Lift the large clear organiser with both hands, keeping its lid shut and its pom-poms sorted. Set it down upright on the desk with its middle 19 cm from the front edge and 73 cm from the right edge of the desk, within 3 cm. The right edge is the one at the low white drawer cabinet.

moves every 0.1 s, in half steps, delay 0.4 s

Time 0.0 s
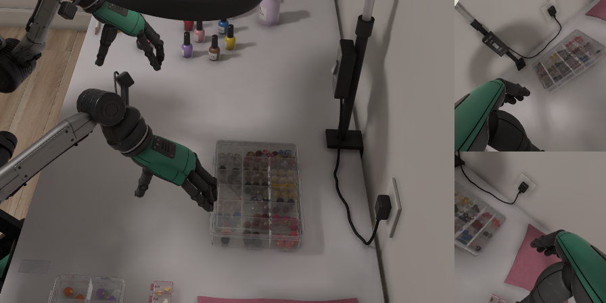C544 R487707436500600500600500498096t515488623i521606624m504606625r487607622l472604602e400674380 L458704521499600500400499503096t515512623i521394624m504394625r487393622l472396602e389722541

hold
R502510500504506500500 L504514502498500500500e491504511
R504526500508514497500 L508536501496500500500e477510531
R506542501514524497500 L514556503494500501500e469514550
R511548505518530496500 L523566506492500499500e468512562
R515548506520532496500 L529568507490500499500e475506567
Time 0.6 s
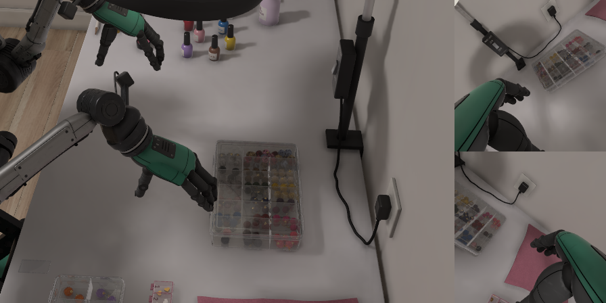C544 R487707436500600501600500496096t515488623i521606624m504606625r487607622l472604602e399675380 L459705521499600500400499503096t515512623i521394624m504394625r487393622l472396602e389722542

R517546510520532496500 L533564509488500499500e483500568
R519542512517532494500 L537558508488500499500e493494567
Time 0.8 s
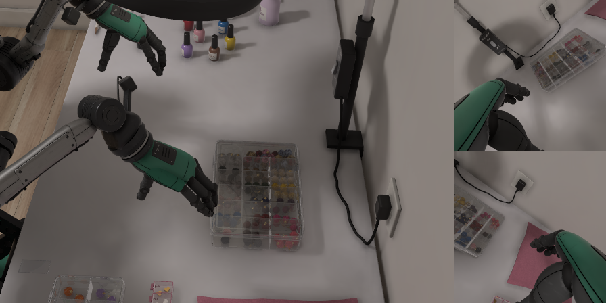C544 R488712436502600506599499488096t515488623i521606624m504606625r487607622l472604602e399676381 L460710521499600498400499503096t515512623i521394624m504394625r487393622l472396602e385724547

R520540514517532494500 L541554510490500499500e500490556
R522536518520532496500 L545548511490500499500e501492530
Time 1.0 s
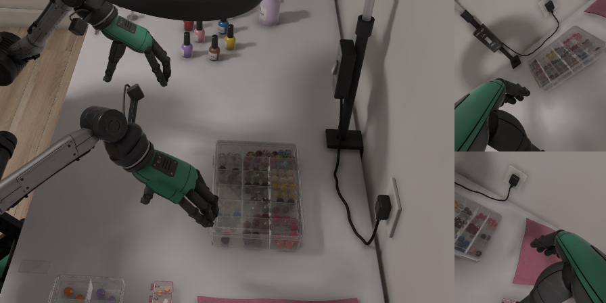C544 R489716437503599511598499479096t515488623i521606624m504606625r487607622l472604602e398678381 L462716522499600496400499503096t515512623i521394624m504394625r487393622l472396602e384724551

R524532518520532496500 L548544513488498499500e503498510
R524528520518532496500 L550540513488498499500e508498499
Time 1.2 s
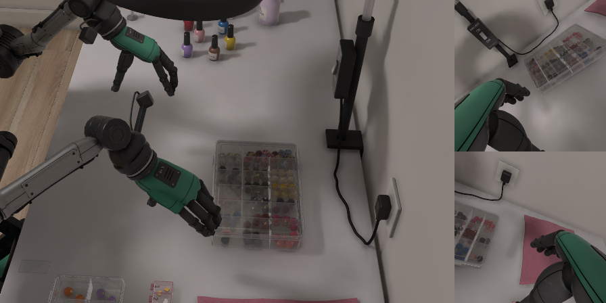C544 R491721438506598517595500468096t515488623i521606624m504606625r487607622l472604602e399681382 L466723522499600492400499503096t515512623i521394624m504394625r487393622l472396602e382724558

R526526521517532494500 L554536512490500499500
R529524523519532494500 L558530514490500499500
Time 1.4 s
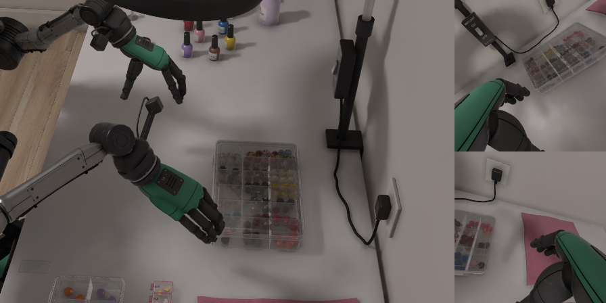C544 R494725440511597523590500457096t515488623i521606624m504606625r487607622l472604602e399684384 L470728523499599489400499503096t515512623i521394624m504394625r487393622l472396602e382723564

R528524521520532496500 L558530514490500499500
R530520521518532496500 L560526514490500497500
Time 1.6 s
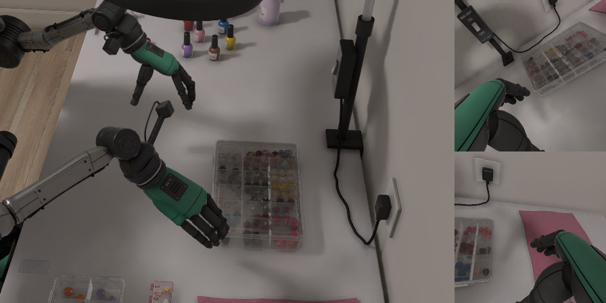C544 R497728442515595528584503446096t515488623i521606624m504606625r487607622l472604602e401687387 L475733525498599484400499503096t515512623i521394624m504394625r487393622l472396602e383723565

R531518523518532496500 L562524514490500497500
R531516523519532494500e524508534 L564520511492500499500
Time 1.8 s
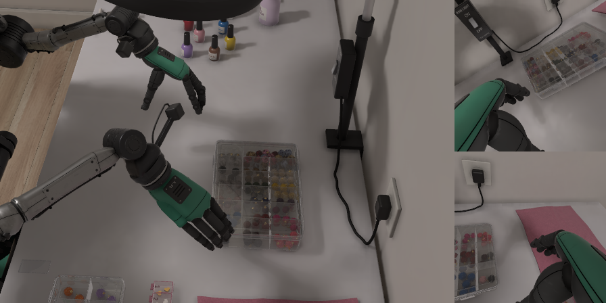C544 R500731444520592533578505437096t515488623i521606624m504606625r487607622l472604602e402690391 L481737526498598481400499503096t515512623i521394624m504394625r487393622l472396602e384722565

R530516521519534494500e527496529 L566518511492498499500
R532514519518532496500e529492529 L565516509490498499500e547474511
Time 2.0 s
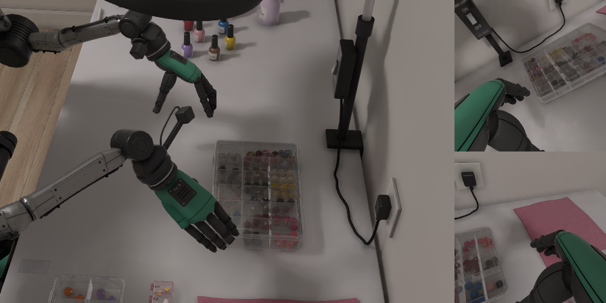C544 R503733447525590537570509429096t515488623i521606624m504606625r487607622l472604602e404692394 L487740527498597477400498503096t515512623i521394624m504394625r487393622l472396602e387722564

R532512517518532496500e529492531 L565514509490500497500e548470515
R534512517519532494500e527492531 L566512511490500497500
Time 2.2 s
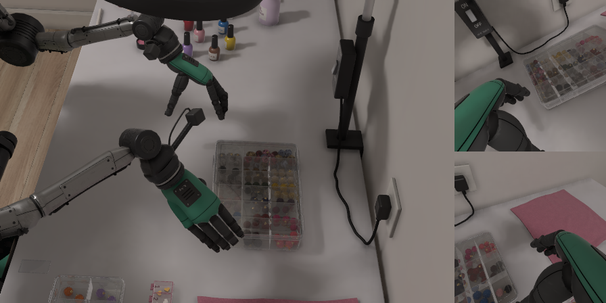C544 R507735450531587539561514422096t515488623i521606624m504606625r487607622l472604602e406695399 L493743529498596473400499503096t515512623i521394624m504394625r487393622l472396602e391720564

R534510515519532494500e527490531 L565510509490500499500
R531512511518532496500e528490533 L567510505490500499500
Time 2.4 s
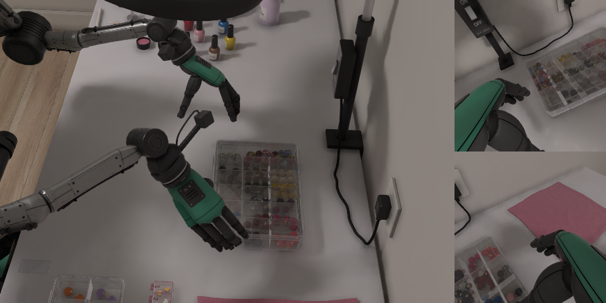C544 R510737452538583541551518416096t515488623i521606624m504606625r487607622l472604602e409694402 L500745529498595470400499503096t515512623i521394624m504394625r487393622l472396602e396718563

R531510509518532496500e526488534 L566508501490500499500e555456492
R529510505518530496500e523486530 L558508500492498499500e552454497
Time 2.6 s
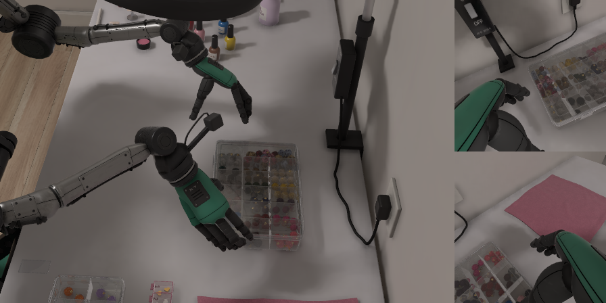C544 R515738454545578542539525411096t515488623i521606624m504606625r487607622l472604602e414693407 L509747531498594466400499503096t515512623i521394624m504394625r487393622l472396602e404714564

R524506501514524497500e520484522 L549506505494498499500
R514504501508516497500e514488515 L530502501
